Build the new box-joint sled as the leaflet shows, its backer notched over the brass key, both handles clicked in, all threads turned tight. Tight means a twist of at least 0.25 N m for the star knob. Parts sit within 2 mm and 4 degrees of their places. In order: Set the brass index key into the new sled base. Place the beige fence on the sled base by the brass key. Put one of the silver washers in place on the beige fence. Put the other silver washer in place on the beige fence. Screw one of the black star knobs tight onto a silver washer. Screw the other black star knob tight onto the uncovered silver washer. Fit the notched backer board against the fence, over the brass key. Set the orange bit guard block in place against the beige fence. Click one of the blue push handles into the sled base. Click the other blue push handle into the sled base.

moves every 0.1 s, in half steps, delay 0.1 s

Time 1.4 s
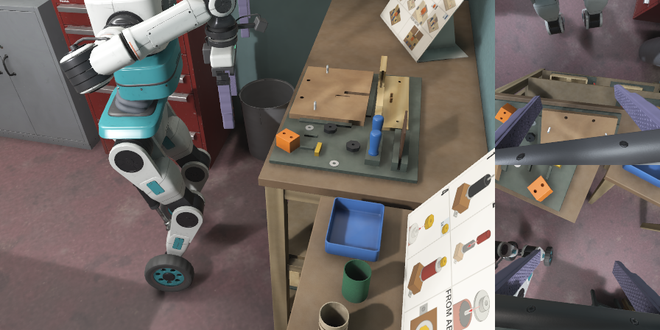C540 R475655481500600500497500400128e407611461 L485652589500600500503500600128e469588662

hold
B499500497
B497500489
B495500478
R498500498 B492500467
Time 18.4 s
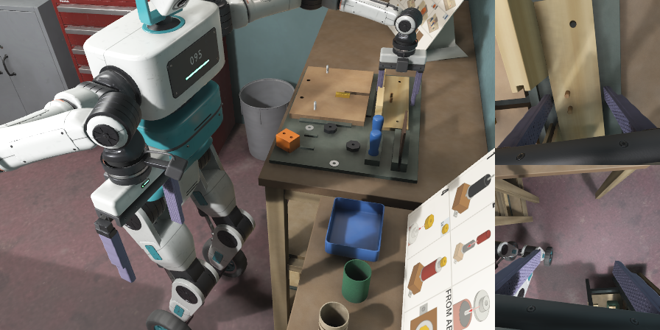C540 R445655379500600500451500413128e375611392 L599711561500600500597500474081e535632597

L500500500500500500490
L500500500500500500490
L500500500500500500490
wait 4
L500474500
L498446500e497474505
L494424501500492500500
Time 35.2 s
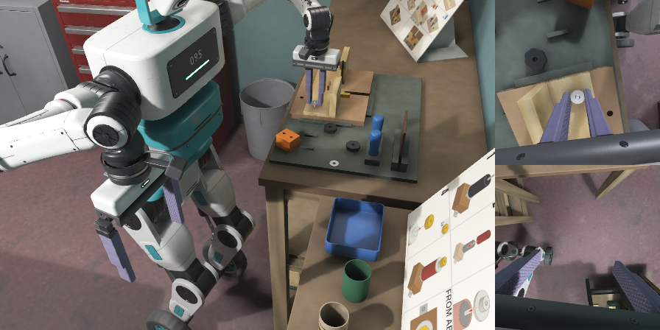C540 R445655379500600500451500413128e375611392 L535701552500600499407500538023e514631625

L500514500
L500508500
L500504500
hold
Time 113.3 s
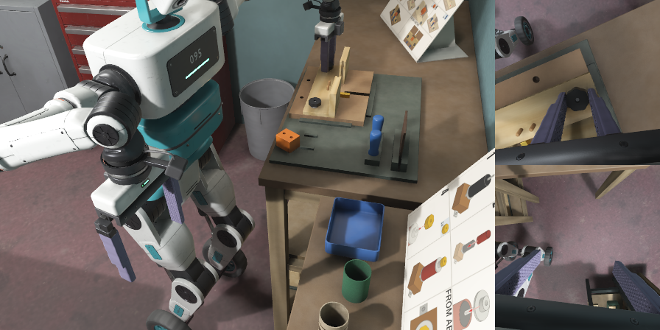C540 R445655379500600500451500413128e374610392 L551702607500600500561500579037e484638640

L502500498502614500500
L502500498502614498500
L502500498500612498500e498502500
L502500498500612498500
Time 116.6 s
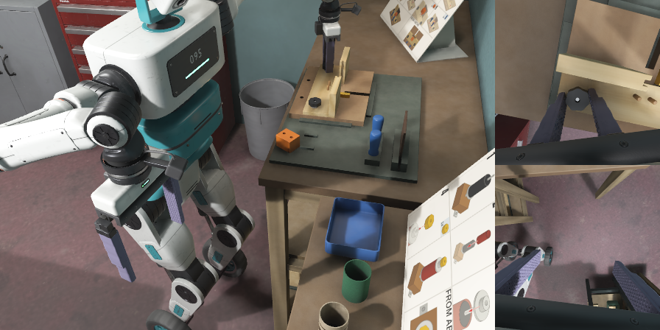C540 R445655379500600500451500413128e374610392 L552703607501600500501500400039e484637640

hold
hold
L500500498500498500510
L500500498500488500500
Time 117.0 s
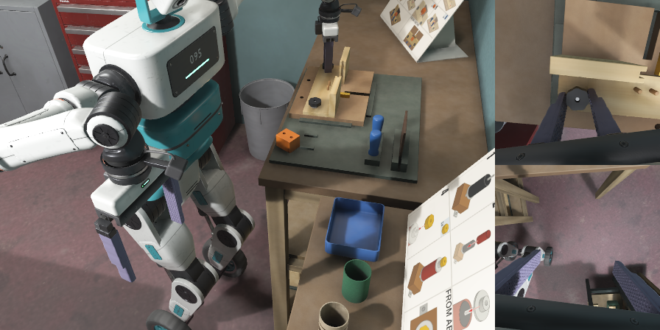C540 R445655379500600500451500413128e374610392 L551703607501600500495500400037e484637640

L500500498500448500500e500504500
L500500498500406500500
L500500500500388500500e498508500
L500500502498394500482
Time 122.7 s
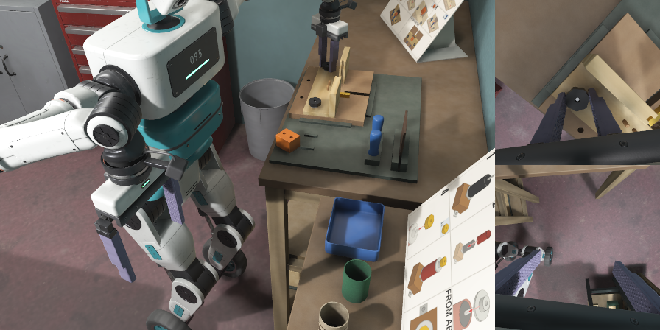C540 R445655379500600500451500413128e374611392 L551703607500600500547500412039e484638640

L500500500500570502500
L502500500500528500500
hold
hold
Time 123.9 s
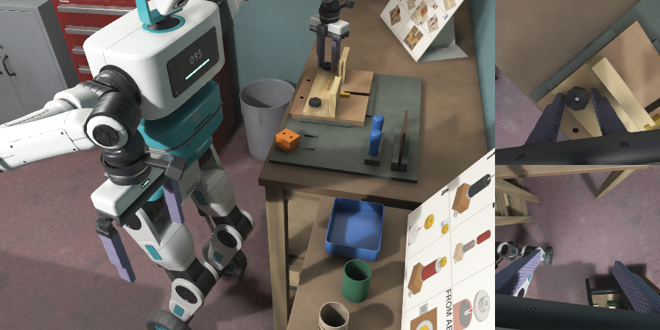C540 R445655379500600500451500413128e374611392 L551703607500600500571500430047e484638640

hold
L500500500
hold
L500500500500508500500
L500500500500548500490
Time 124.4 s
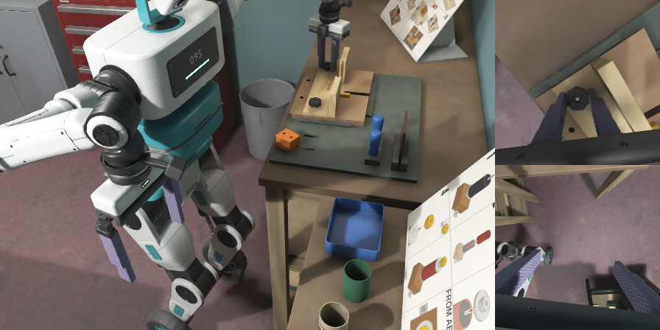C540 R445655379500600500451500413128e374611392 L551703607500600500574500433037e484638640

L500500500500594500500e498502500
L500500500500618500490
L500500500500614500500
L500500500500572500500
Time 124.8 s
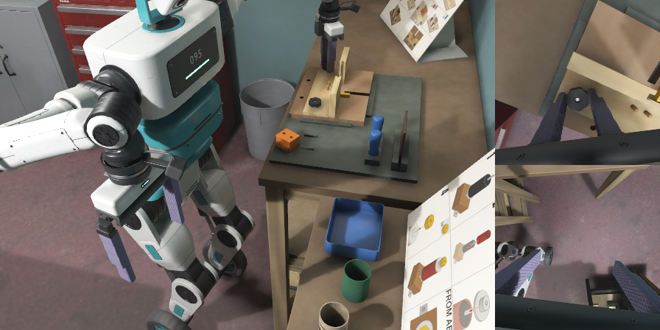C540 R445655379500600500451500413128e374611392 L551703607501600500517500401039e484638640

L500500500500528500500
hold
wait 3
L500500500500500500510
L500500500500492500500
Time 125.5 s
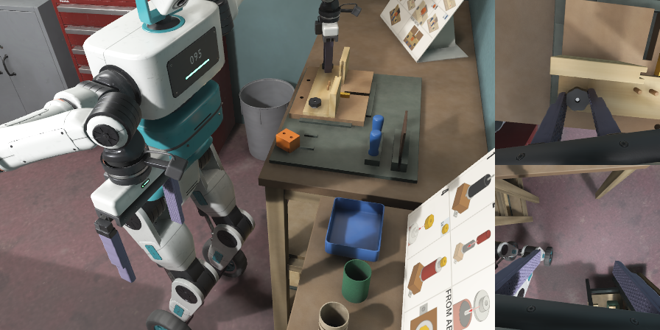C540 R445655379500600500451500413128e374611392 L551703607501600500496500400037e484637640

L500500500500464500500e498506500
L500500500500434500500
L500500500500420500500
L500500498500420500500e498506500
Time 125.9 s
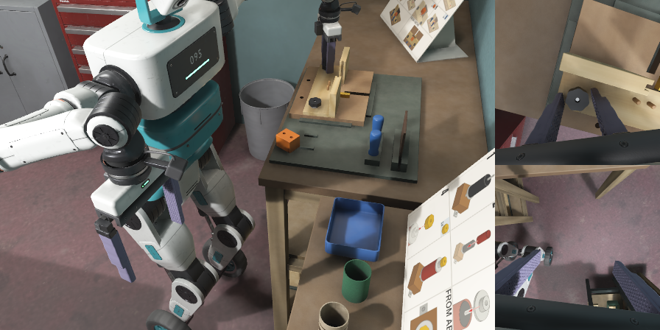C540 R445655379500600500451500413128e374611392 L551703607501600500521500402047e484638640

L500500498500420500500
L500500500500426500482
L500500502500454500500
L500500500500484500500
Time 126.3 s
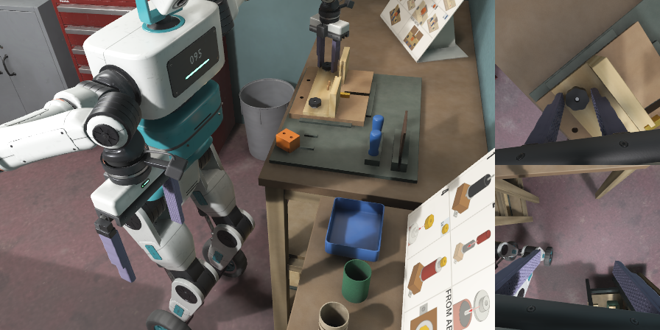C540 R445655379500600500451500413128e374610392 L551703607500600500572500431047e484638640

hold
L500500500500500500500
hold
L500500500500506500500
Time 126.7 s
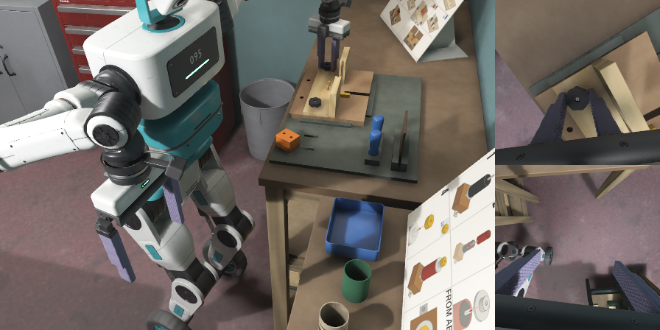C540 R445655379500600500451500413128e374611392 L551703607500600500577500436038e484638640

L500500500500534500500
L500500500500566500500
L500500498500582500500e498502500
L500500498500586500500
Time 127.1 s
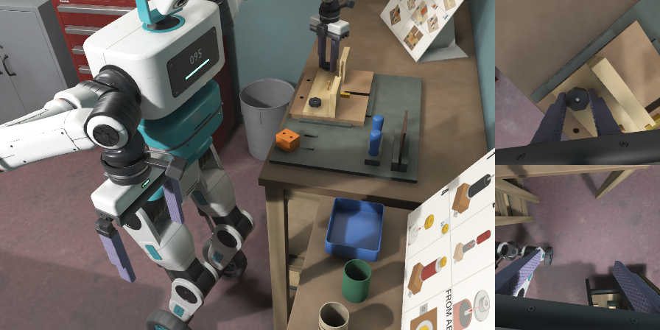C540 R445655379500600500451500413128e374611392 L551703607500600500560500420038e484637640

L500500500500586500500
L500500500500578500500
L500500500500552500500e498504500
hold
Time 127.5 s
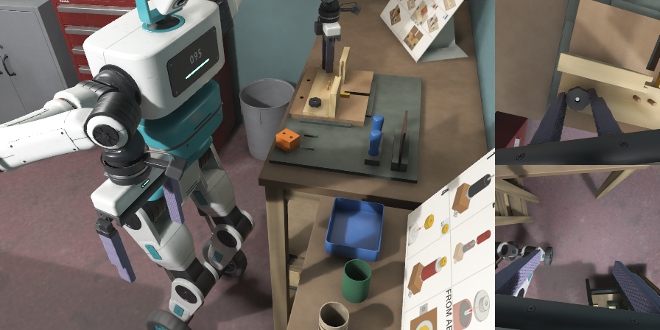C540 R445655379500600500451500413128e374610392 L551703607501600500504500400039e483637640

hold
hold
L500500500500498500510
L500500500500488500500
L500500500500450500500
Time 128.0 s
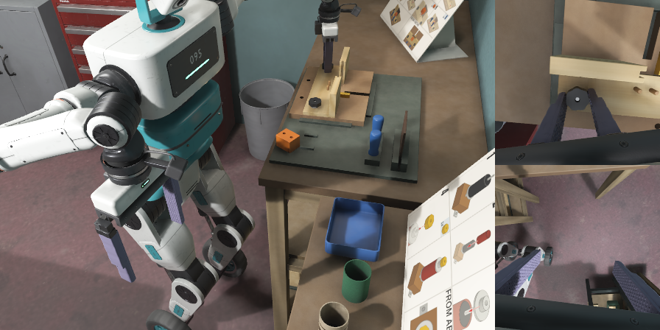C540 R445655379500600500451500413128e374611392 L551703607501600500495500400037e483638640

L500500500500410500500
L500500500500392500500e500502500
L500500500500388500500
L500500500500386500500e498506500
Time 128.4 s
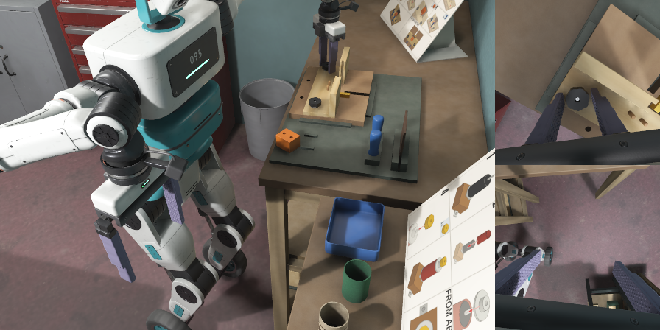C540 R445655379500600500451500413128e374611392 L551703607501600500549500413047e483637640

L500500500500396500482
L500500500500436500500
L500500500500476500500
hold
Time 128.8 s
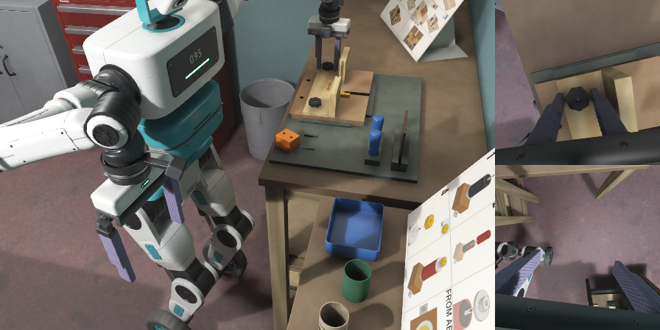C540 R445655379500600500451500413128e374610392 L551703607500600500594500465044e484638640

hold
hold
L500500500500508500500
L500500500500548500490
L500500500500592500500e498502500
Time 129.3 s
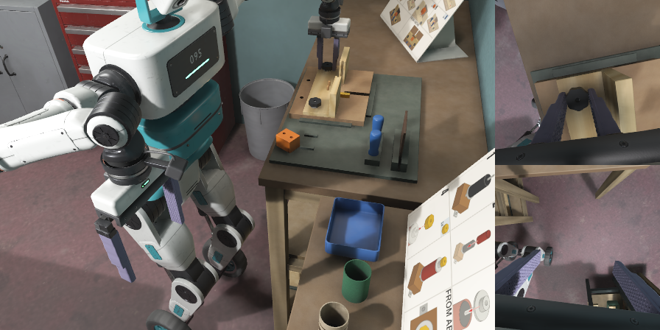C540 R445655379500600500451500413128e374610392 L551703607500600500593500462038e484638640

L500500498500614500490
L500500500500616500500
L500500500500618500500e498502500
L500500500500610500500
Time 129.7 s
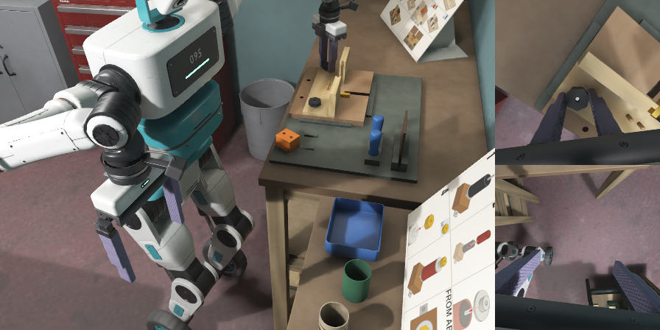C540 R445655379500600500451500413128e374610392 L551703607500600500536500407038e484637640

L500500498500568500500
L500500498500528500500
hold
hold
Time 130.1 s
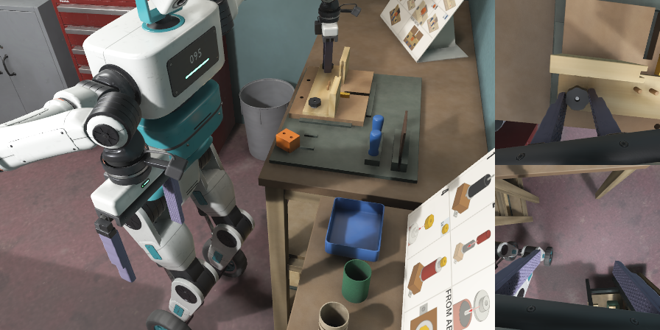C540 R445655379500600500451500413128e374610392 L551703607500600500495500400038e483637640

hold
hold
L502500498500500500514
hold
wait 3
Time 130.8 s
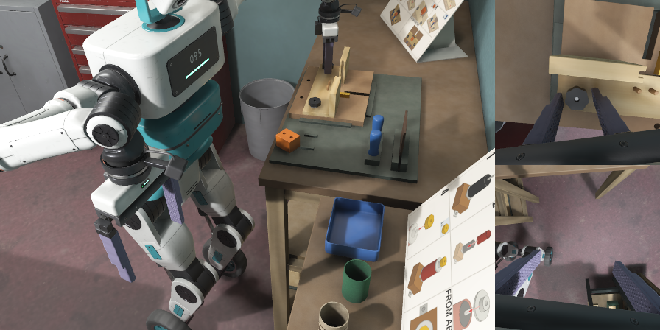C540 R445655379500600500451500413128e374610392 L551703607500600500495500400051e484637640

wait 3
L500500500500500500460
L500500500500500500460
L500500500500500500460
hold
L500500500500500500460
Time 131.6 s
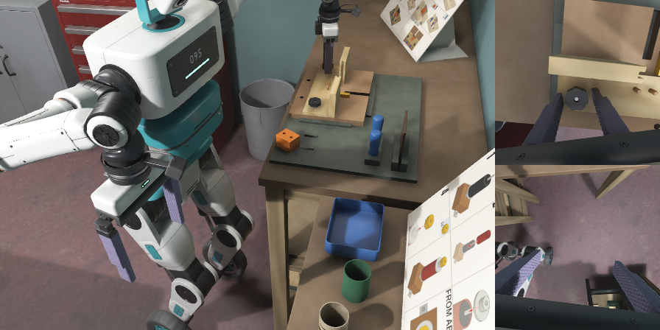C540 R445655379500600500451500413128e374610392 L551703607500600500495500400040e484637640

L500500498500500500490
L500500498500504500490
L500500498500512500490
L500500498500518500500
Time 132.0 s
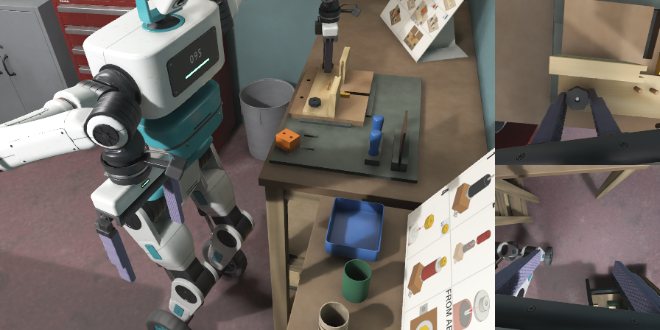C540 R445655379500600500451500413128e374610392 L551703607500600501493501400037e484637640

L500500498500518500500
L502500498500518500500
L502500498500518500500
L502500498500516500500
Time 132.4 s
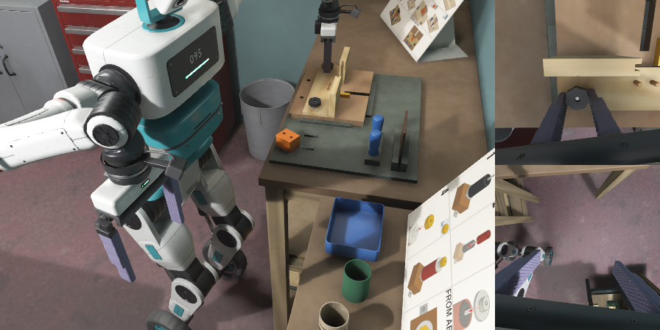C540 R445655379500600500451500413128e374610392 L551703607500600501483501402037e484637640

hold
L500500498500510500500
hold
hold
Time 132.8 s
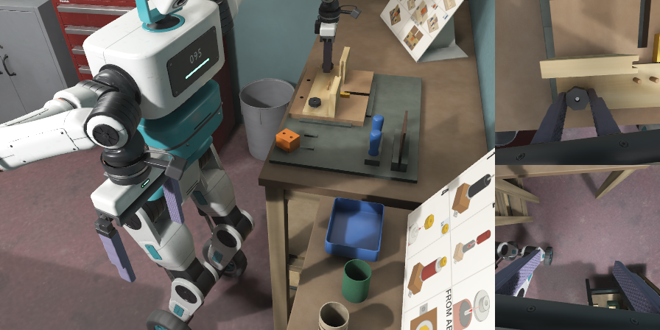C540 R445655379500600500451500413128e374610392 L551703607500600501478501402037e484637640

L500500498500506500514
hold
hold
hold
hold
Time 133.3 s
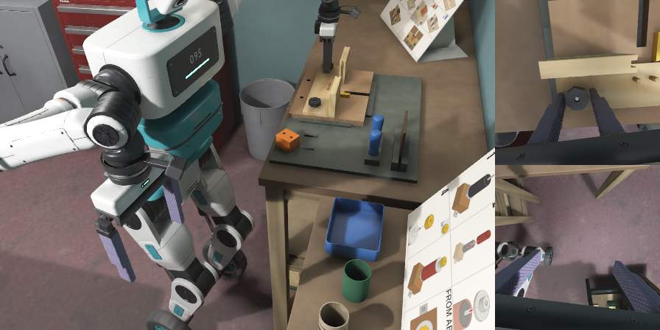C540 R445655379500600500451500413128e374610392 L551703607500600500477500403051e484637640

hold
hold
hold
L504468487500494500500
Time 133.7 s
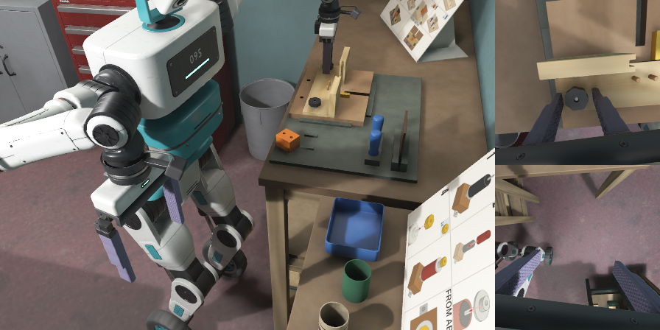C540 R445655379500600500451500413128e374610392 L551703607500600501476501403051e484637640

L509434472498488500500e523502494
L517414450500480500500e548500485
L524408432500474500500
L526412422500470500500
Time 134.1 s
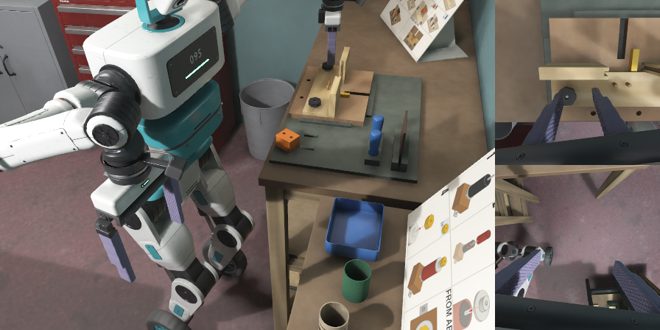C540 R445655379500600500451500413128e374610392 L554688599501600500487500401051e489637638

L527422416500466502496
L530436409500464502500
L533450402500460500492
L536468396498458500500
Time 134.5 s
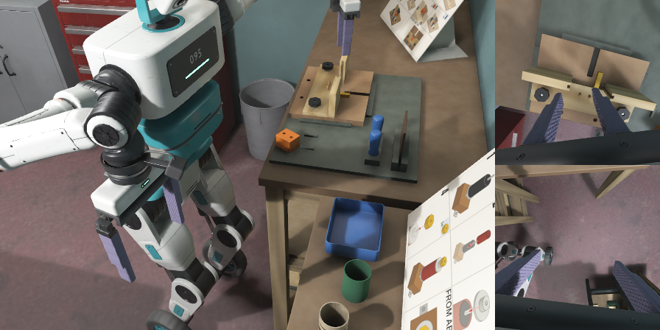C540 R445655379500600500451500413128e374610392 L560672580500600501513501401046e507630630

L536482389498456500495
L539494383500454500500
L541500381500452498494
L541502381500452498500e559474410
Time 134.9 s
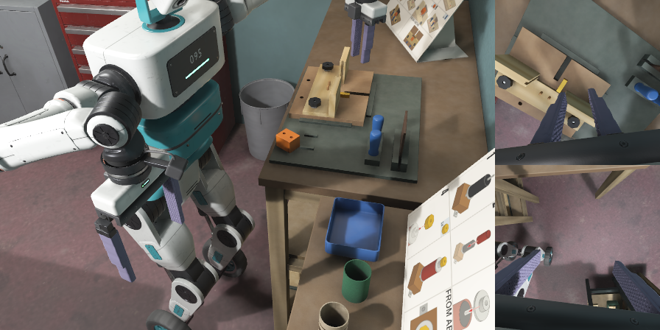C540 R445655379500600500451500413128e374610392 L568668555499600501545501411032e524623614

L539500381498452498495e551472403
L541500381498452498500
L541504381500452498500
L541514382500452498500
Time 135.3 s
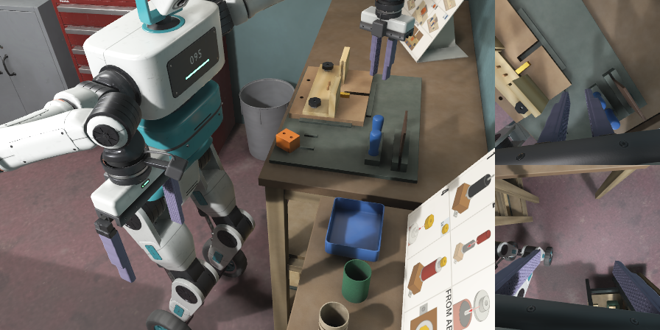C540 R445655379500600500451500413128e374611392 L577669529499600500574501433027e535618592

L540522385500452498500
L538532389500454498500
L536538400498460498500
L525538436498474498500e499510429
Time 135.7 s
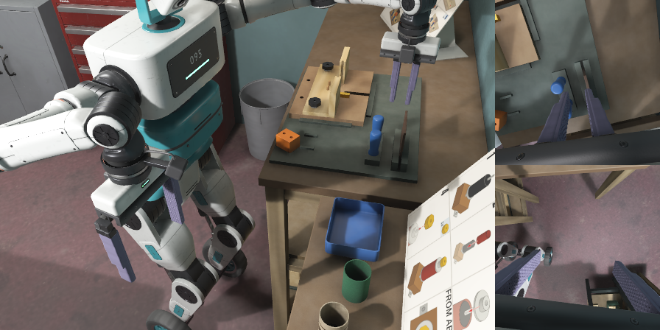C540 R445655378500600500451500413128e374611392 L585674503499600501593501462027e540618565

L514532475500488498500
L506518497
hold
hold
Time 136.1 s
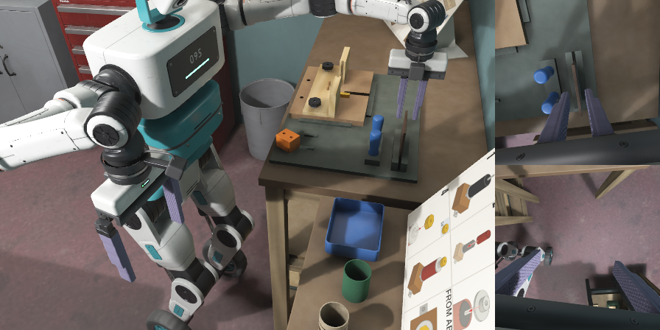C540 R445655379500600500451500413128e374610392 L587680497499600500596501471027e540620555

hold
L500520502
L501542504500502498500
L501554504
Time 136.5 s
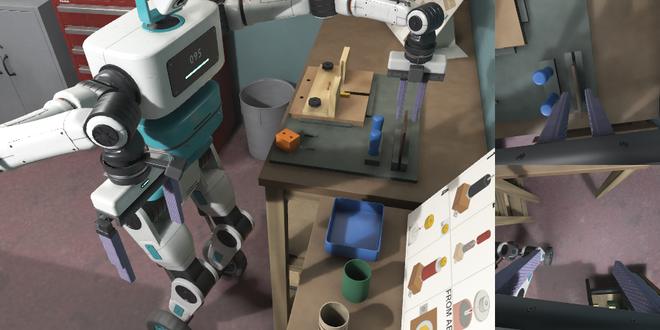C540 R445655379500600500451500413128e374610392 L587683498500600500596500471027e540621556

L500550502
L500536500
L500520500
L500508500
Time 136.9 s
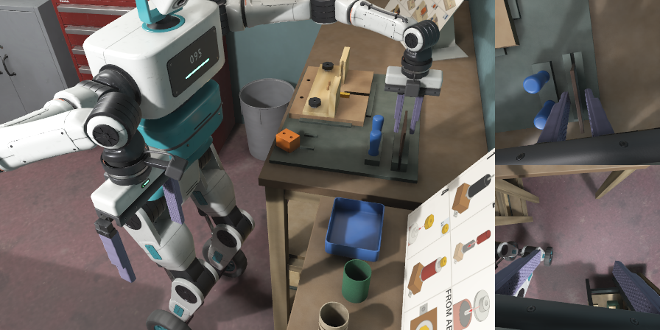C540 R445655378500600500451500413128e374610392 L587692498500600500595500470027e541626558

hold
hold
L500500500500500500472
hold
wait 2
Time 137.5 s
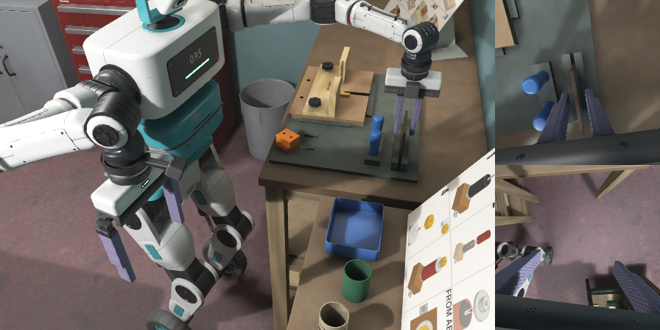C540 R445655379500600500451500413128e374610392 L587692498500600500595500470017e541627558

hold
hold
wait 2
L500484500
L500464500
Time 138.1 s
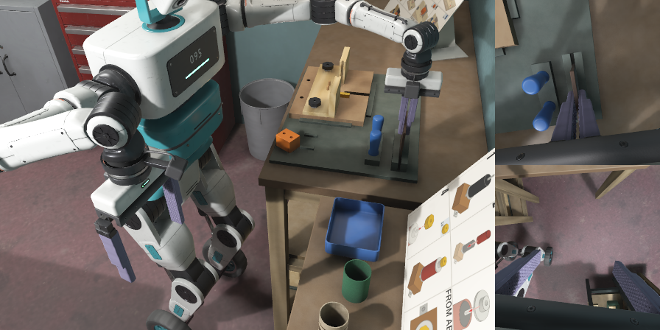C540 R445655379500600500451500413128e374610392 L587692498500600500595500470005e541627558

L500434498
L498412502e494454491
L495406515e493448505
L487414531
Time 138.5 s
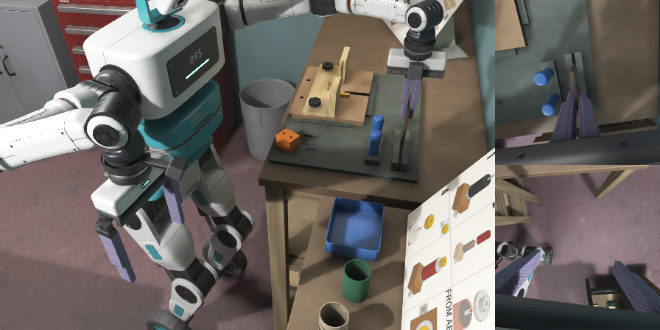C540 R445655378500600500451500413128e374610392 L587677499501600500595499470005e540621557

L479434553
L473454572
L466476592
L459492605
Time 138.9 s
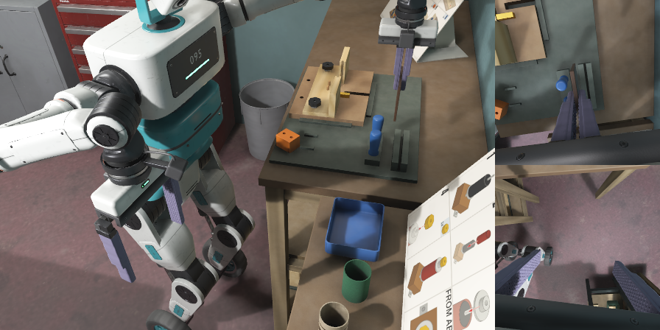C540 R445655378500600500451500413128e374611392 L582664512501600500595499470005e539614569

L456500612e475512619
L454500614e466510612
L454500614
L454500614
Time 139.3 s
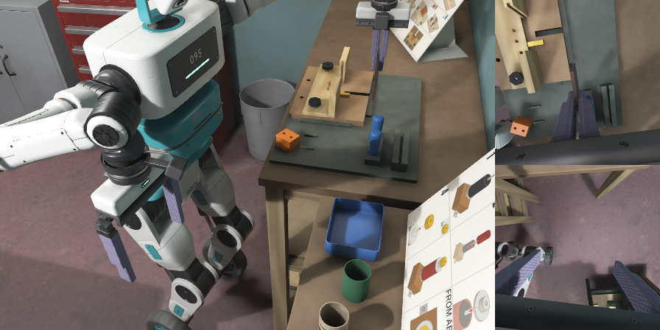C540 R445655379500600500451500413128e374610392 L573663536501600500595499470005e534616594

L456500616
L456502616
L456502614
L459502607500498502500
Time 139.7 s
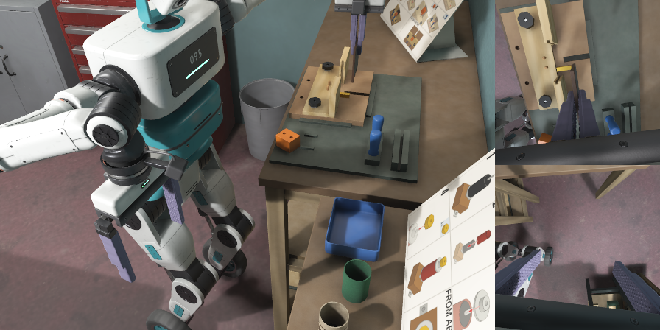C540 R445655379500600500451500413128e374611392 L563663561501600499595499470005e522622616

L470512577
L483520542
L495516515
hold
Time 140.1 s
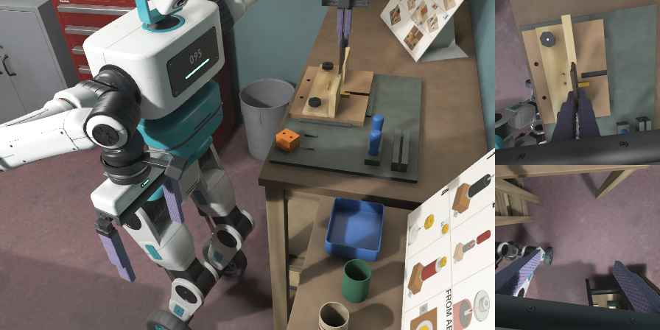C540 R445655379500600500451500413128e374611392 L557666575500600499596499471005e511628627

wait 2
L500500500
L498504502
L498508502502502502500
L498514502
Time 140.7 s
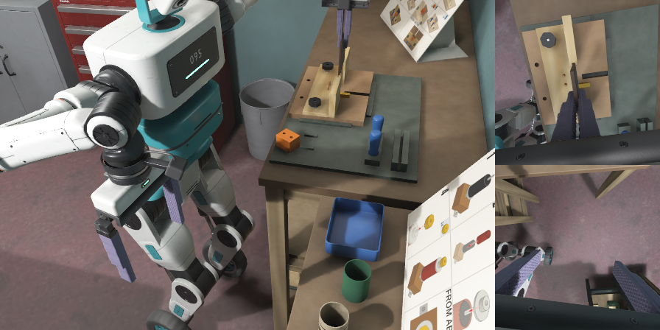C540 R445655378500600500451500413128e374610392 L557667575500600500596500471005e510628627

L500524500500500500500
L500534500
L500544502
L500548500
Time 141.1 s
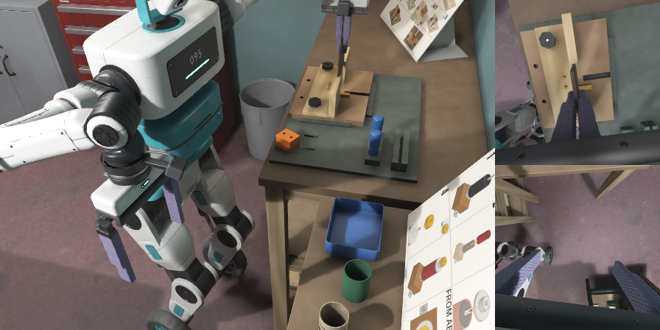C540 R445655379500600500451500413128e374610392 L557672576500600500595500470005e509629628

L500550500
L500546500
L500538500
L502532500
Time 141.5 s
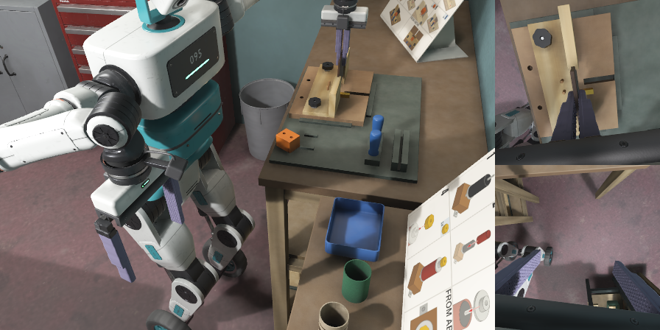C540 R445655379500600500451500413128e374610392 L557683576500600500595500470005e507631630

L502524500
L502518500
L502512500
L502508500
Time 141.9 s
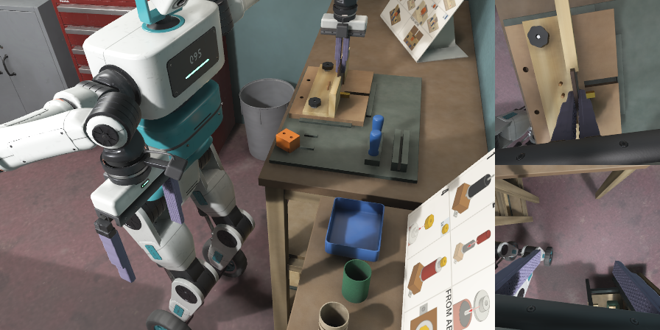C540 R445655379500600500451500413128e374610392 L557688576500600500595500470005e507631630

hold
hold
L502500500500500500514
hold
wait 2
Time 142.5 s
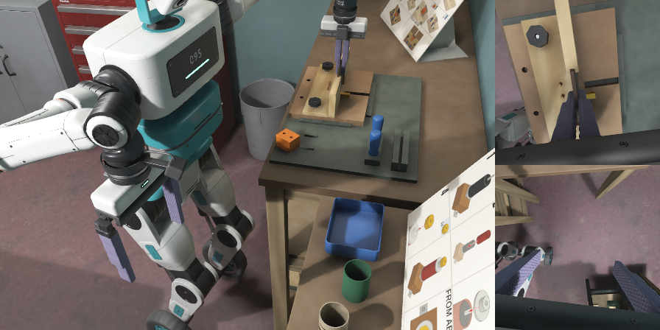C540 R445655379500600500451500413128e374611392 L557689576499600500595501470005e507632630

hold
hold
hold
hold
